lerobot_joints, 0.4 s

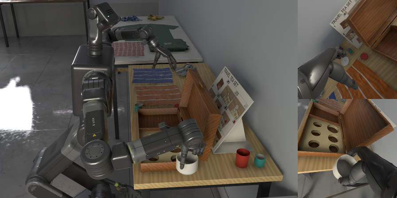R joints 9 74 4 103 108 -81 -45, 371 -386 127, -11 6 -99, 50 86 0, 76, tips 16 1 124, 24 91 125, 6 93 125, -10 43 56, -22 42 51. L joints 86 95 -66 132 89 -66 20, 359 329 223, 0 0 -100, -94 35 0, 96, tips 15 12 123, 21 -106 124, 4 -106 125, -13 -107 122, -28 -104 102. Torso joints 250. Base. Camera 169 -1334 870, 6 89 -45, 100 -7 -1
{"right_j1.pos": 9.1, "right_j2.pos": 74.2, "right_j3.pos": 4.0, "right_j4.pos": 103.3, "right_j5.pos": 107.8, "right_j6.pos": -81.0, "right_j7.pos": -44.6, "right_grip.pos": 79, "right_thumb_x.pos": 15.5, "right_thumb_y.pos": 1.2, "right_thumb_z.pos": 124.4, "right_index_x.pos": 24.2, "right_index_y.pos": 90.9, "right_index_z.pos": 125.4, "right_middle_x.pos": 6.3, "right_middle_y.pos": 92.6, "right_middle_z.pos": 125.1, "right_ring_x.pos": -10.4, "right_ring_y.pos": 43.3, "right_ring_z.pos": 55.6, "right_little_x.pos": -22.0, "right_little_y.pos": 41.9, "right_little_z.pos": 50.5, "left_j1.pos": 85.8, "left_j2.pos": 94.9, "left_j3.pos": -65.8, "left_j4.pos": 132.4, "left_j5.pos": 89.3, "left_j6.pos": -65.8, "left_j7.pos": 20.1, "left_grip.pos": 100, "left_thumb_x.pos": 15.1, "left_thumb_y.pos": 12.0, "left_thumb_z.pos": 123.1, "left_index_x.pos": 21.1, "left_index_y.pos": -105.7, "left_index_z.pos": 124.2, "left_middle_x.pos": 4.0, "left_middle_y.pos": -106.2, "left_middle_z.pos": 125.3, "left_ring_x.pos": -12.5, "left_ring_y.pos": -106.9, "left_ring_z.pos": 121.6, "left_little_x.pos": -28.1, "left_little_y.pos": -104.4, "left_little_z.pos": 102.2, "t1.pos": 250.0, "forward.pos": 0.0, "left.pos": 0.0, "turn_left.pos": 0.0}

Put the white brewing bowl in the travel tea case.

{"right_j1.pos": 7.2, "right_j2.pos": 74.6, "right_j3.pos": 3.0, "right_j4.pos": 114.7, "right_j5.pos": 104.4, "right_j6.pos": -74.0, "right_j7.pos": -32.3, "right_grip.pos": 63, "right_thumb_x.pos": 17.1, "right_thumb_y.pos": 33.0, "right_thumb_z.pos": 122.3, "right_index_x.pos": 22.8, "right_index_y.pos": 75.0, "right_index_z.pos": 125.3, "right_middle_x.pos": 6.2, "right_middle_y.pos": 76.8, "right_middle_z.pos": 123.1, "right_ring_x.pos": -10.2, "right_ring_y.pos": 42.8, "right_ring_z.pos": 55.8, "right_little_x.pos": -21.4, "right_little_y.pos": 41.4, "right_little_z.pos": 51.4, "left_j1.pos": 85.8, "left_j2.pos": 94.9, "left_j3.pos": -65.7, "left_j4.pos": 132.5, "left_j5.pos": 89.3, "left_j6.pos": -65.9, "left_j7.pos": 20.1, "left_grip.pos": 100, "left_thumb_x.pos": 15.1, "left_thumb_y.pos": 12.0, "left_thumb_z.pos": 123.1, "left_index_x.pos": 21.1, "left_index_y.pos": -105.7, "left_index_z.pos": 124.2, "left_middle_x.pos": 4.0, "left_middle_y.pos": -106.2, "left_middle_z.pos": 125.3, "left_ring_x.pos": -12.5, "left_ring_y.pos": -106.9, "left_ring_z.pos": 121.6, "left_little_x.pos": -28.1, "left_little_y.pos": -104.4, "left_little_z.pos": 102.2, "t1.pos": 249.7, "forward.pos": 0.0, "left.pos": 0.0, "turn_left.pos": 0.0}
